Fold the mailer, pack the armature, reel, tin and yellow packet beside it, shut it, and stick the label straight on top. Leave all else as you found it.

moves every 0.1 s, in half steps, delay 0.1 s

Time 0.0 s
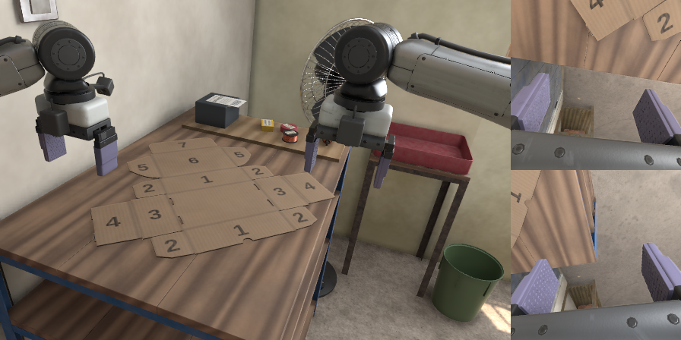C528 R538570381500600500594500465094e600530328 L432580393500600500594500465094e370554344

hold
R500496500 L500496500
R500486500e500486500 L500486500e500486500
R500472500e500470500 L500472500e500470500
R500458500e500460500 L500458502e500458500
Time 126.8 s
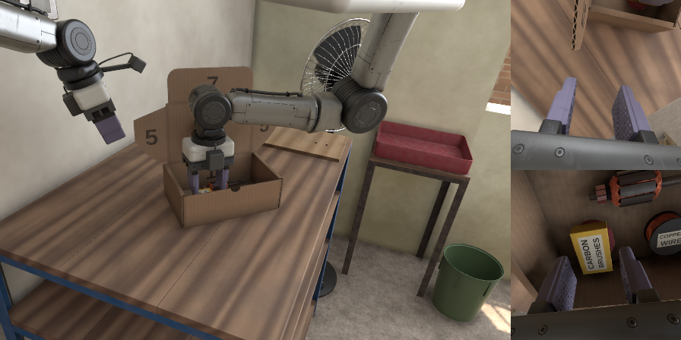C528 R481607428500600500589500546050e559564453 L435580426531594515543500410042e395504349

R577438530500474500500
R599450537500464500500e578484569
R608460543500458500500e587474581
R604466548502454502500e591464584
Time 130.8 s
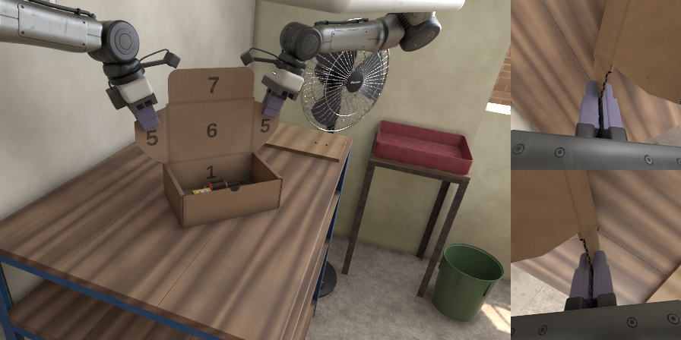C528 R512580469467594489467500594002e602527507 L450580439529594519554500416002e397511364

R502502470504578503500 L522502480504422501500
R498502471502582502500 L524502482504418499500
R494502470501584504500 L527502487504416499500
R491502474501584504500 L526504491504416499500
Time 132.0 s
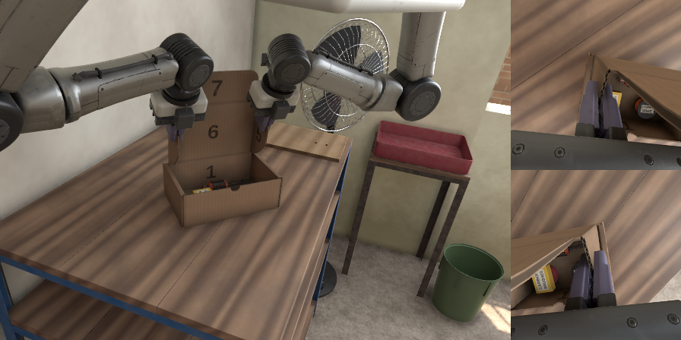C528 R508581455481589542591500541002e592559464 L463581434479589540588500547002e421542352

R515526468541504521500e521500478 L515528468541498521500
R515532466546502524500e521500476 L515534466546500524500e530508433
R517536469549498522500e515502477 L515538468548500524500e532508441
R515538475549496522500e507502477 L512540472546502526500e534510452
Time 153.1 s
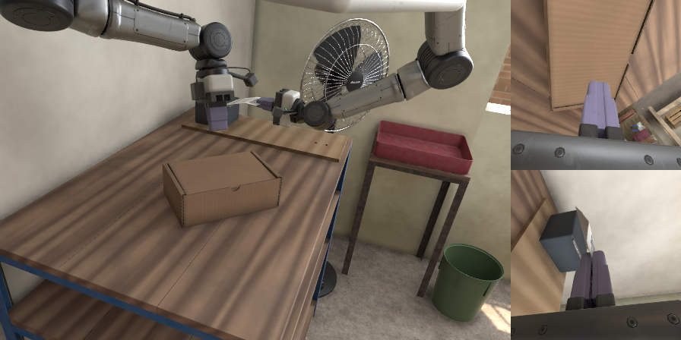C528 R509589518414501550500400501000e614543480 L485583447516594469541465416000e417516411

R515500378502520500500e521528390
R515500378502520502500
R514500380500518502500
R515500378500520500500
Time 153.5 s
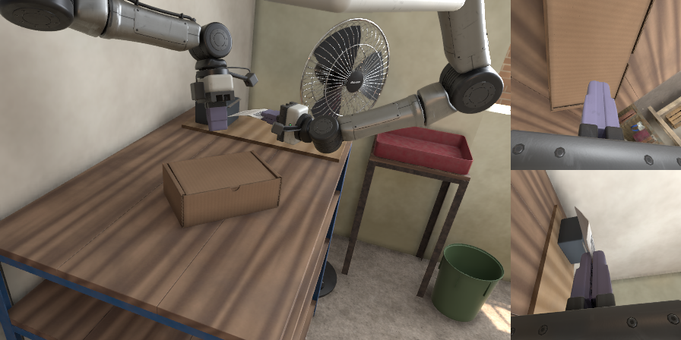C528 R513589492422500563500400500000e619549456 L485583447516594469541466416000e417515411

R515498378500520500500e501506394
R515498378500520500500e497502403
R512500382502518500500e491498404
R501502386502518500500e477500403
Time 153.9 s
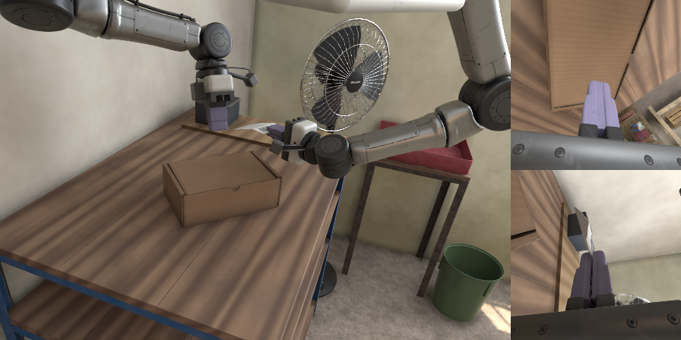C528 R516588465432500574500400500000e620550432 L485583447516594469541466416000e417516411

R483504394500520502500e458506408
R458506406500520502500e436512415
R433510419500520500500e412518423
R420512434500518500500
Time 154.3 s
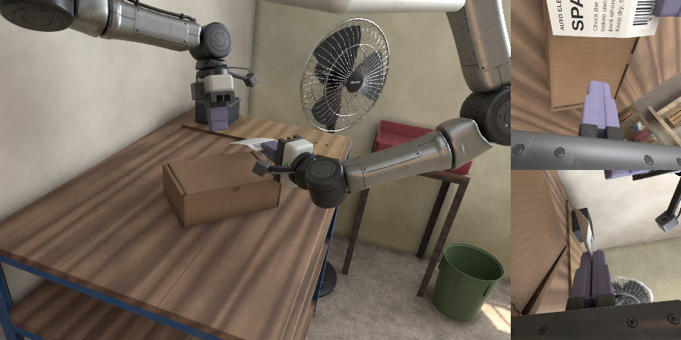C528 R510590443444500583500400500000e611551412 L485583447515594469541465416000e417516411

R419510449500516500500
R434508462500512500500
R454508474500508500500
R475504485500504500500
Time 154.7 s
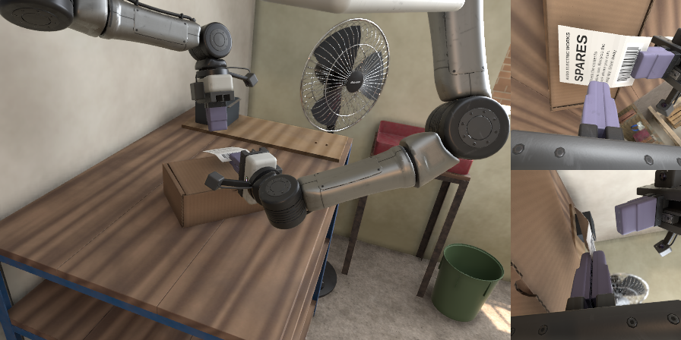C528 R495592433454499589501400500000e590555400 L485583446515594469541465416000e417516411

R489502494498502500500
hold
hold
hold
hold
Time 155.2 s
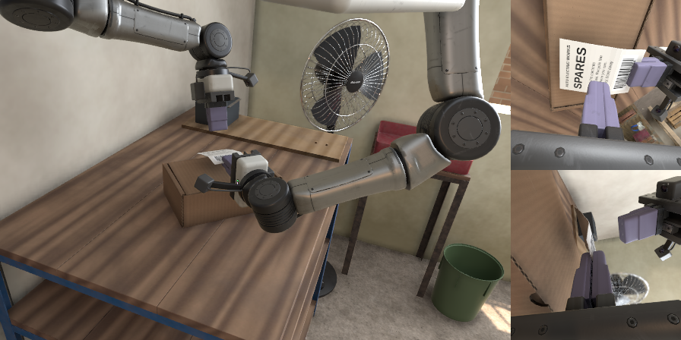C528 R492592432455500589500400500000e585555398 L485583447515594469541466416000e417516411

R500504500 L500520500
R500510500 L500544502
R500518498 L500566502500498500500
R501524496 L500576502
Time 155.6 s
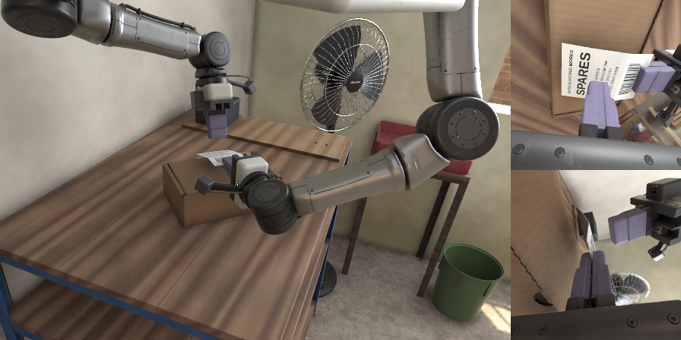C528 R492594431455500589500400500000e585555398 L485589447516594469541465416000e418518411

R500522498e491508513 L500568500
R502514498 L500550500
L500530502e510508502
R498502500500500500513 L500518500
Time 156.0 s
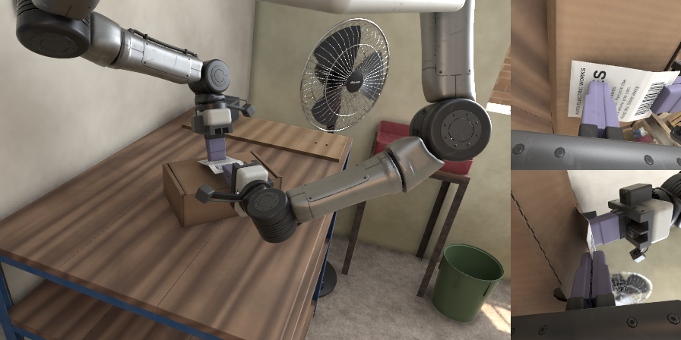C528 R493598431455500589500400500000e583556400 L485602447516594469542465416000e423525410

R498500498 L498510502
hold
hold
hold
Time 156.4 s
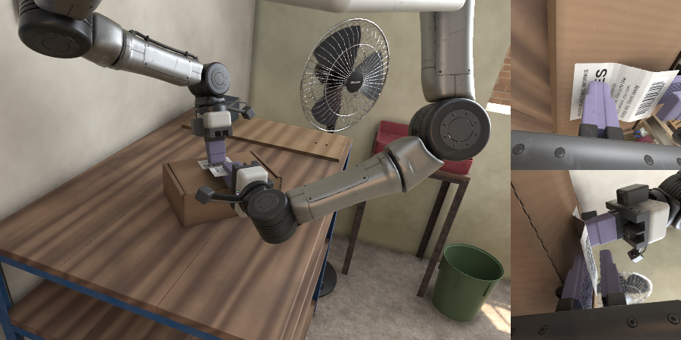C528 R493598431455500589500400500013e583556400 L485603447516594469542465416000e424525410

hold
hold
hold
hold
hold
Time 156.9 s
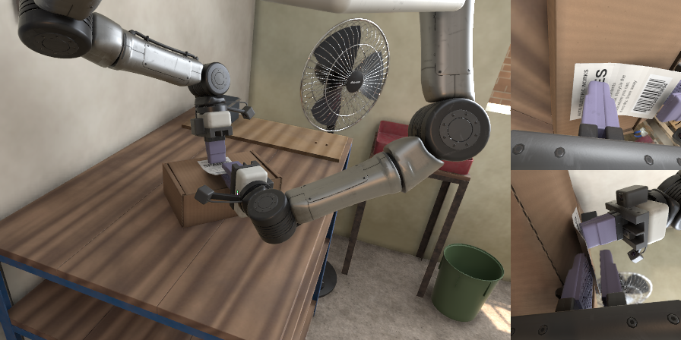C528 R493598431455500589500400500013e583556400 L485603447516594469542465416000e424525410

R502500502
hold
hold
hold
R506498491
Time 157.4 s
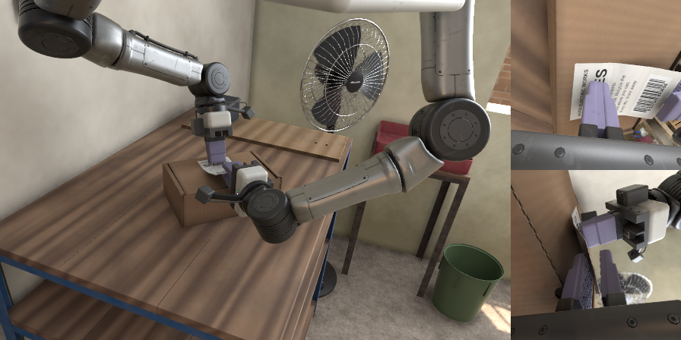C528 R493598431455500589500400500013e583556400 L485603447516594469542465416000e424525410

R511498478
R521494455
R533486439500500500540 L500504498
R551472431493500496540e551468461 L504492493
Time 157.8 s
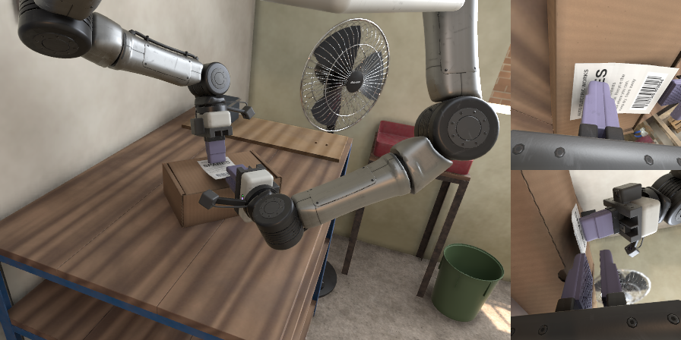C528 R496597424455500589500400500013e585555398 L485603447516594469542465416000e424525410

R566458438484500490540e576454456 L508480481500498500500
R581450451471500484540e600434451 L520484461
R586450469463500482540 L527496448
R573462482467500483540 L520508461
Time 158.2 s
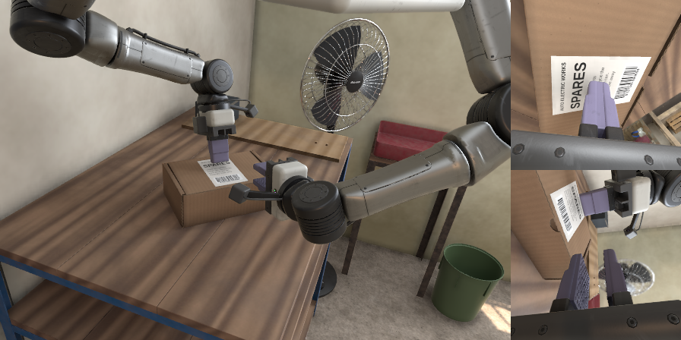C528 R511587413456519588492402517025e600545388 L487600441516594469543466416000e422524409

R549476492478500489500 L507514485
R520488500491500496500 L498518502
R506496501 L498516502
L500510500
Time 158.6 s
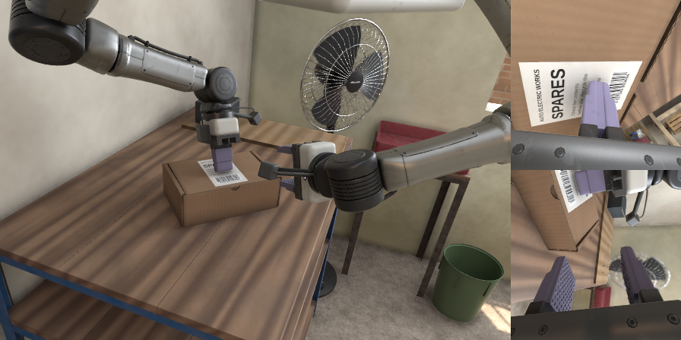C528 R520583411457534584485406530057e613533383 L489603438516594470543466416000e422527406

R500500500500500500500
hold
L500504498
L504492493
L510480482
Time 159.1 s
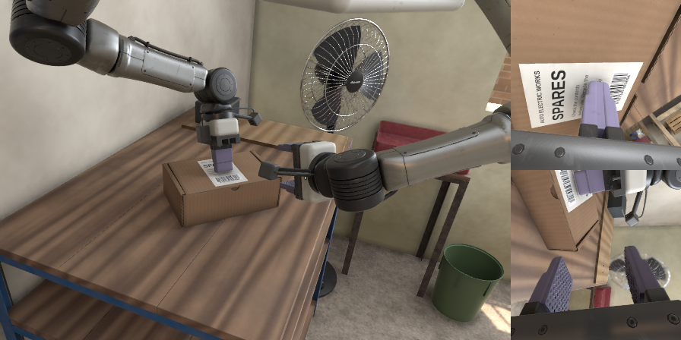C528 R520583411457534584485406530060e613533383 L489603438516594469543466416000e422527406

L518482463
L525496450
L520508463
L509514487
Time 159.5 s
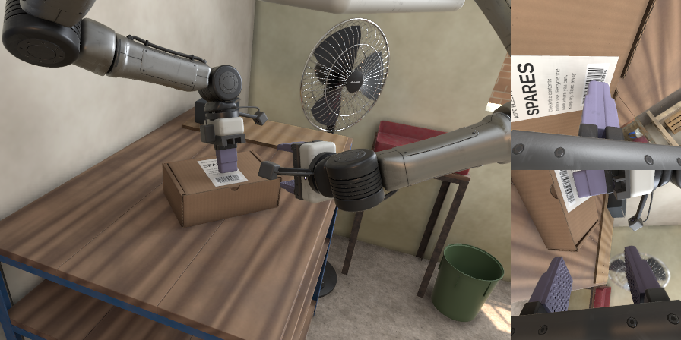C528 R520583411457534584485406530060e613533383 L492601431516594470543466416000e421528404

L500518500
L498516500
L500510500
hold
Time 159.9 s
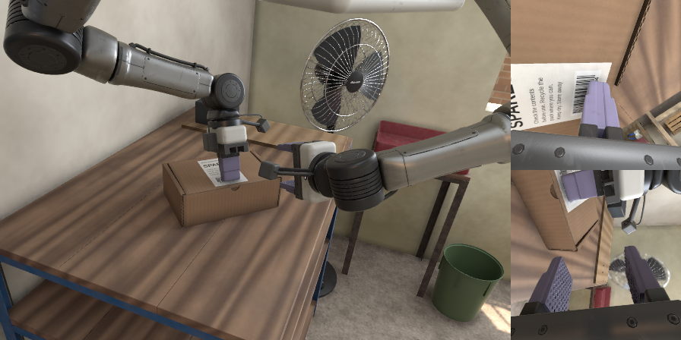C528 R520583411457534584485406530060e613533383 L493603429516594470543466416000e422529403

hold
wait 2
R500500500500500500520 L498494500500500502520
L494478501502500502540
R500500500 L479458504504500501540e473468501
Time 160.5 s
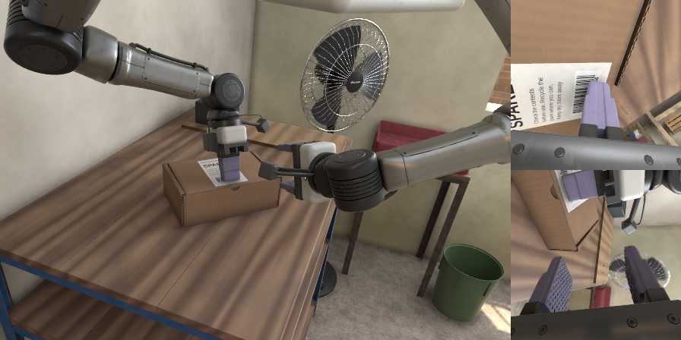C528 R520583411457534584485406530060e613533383 L493603429516594469543465416000e422529403

L458444508507502504540
L434438511511502506540
L418438512513500507540
L414446511513500507540
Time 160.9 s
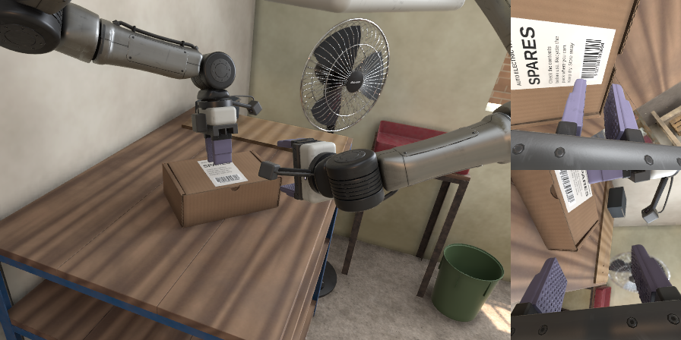C528 R520583411457534584485406530078e613533383 L485592431513596474543471414028e414520402

L420458510513500507540
L441472508509500504534
L462484506505500503500
L481492504
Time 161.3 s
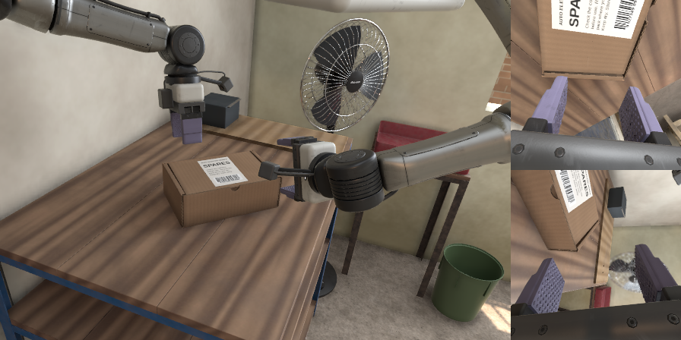C528 R520583411457534584485406530080e613533383 L469583433509598483544481412064e403510394

hold
hold
hold
hold
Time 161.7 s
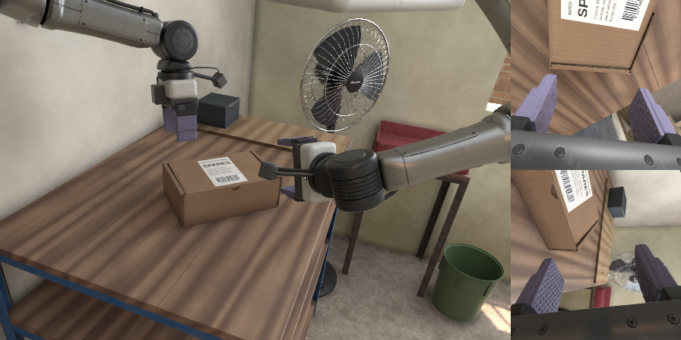C528 R520583411457534584485406530080e613533383 L466582433508598484544482412080e402509393

hold
hold
hold
hold
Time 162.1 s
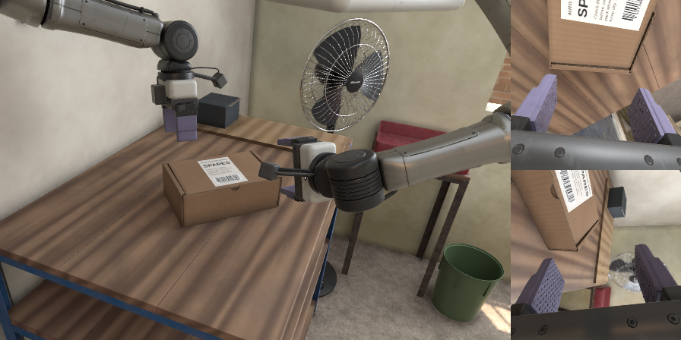C528 R520583411457534584485406530080e613533383 L466582433508598484544482412080e402509393

hold
hold
hold
hold
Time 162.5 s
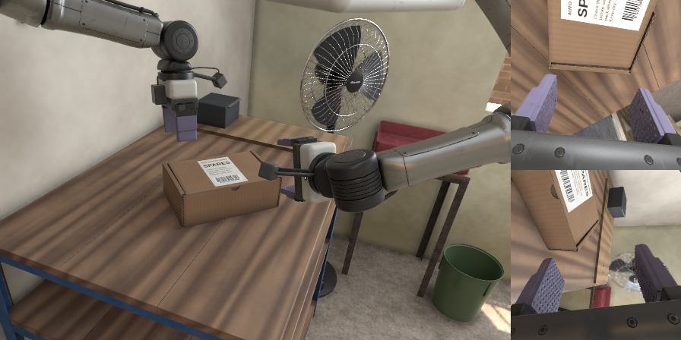C528 R520583411457534584485406530080e613533383 L466582433508598484544482412080e402509393

done
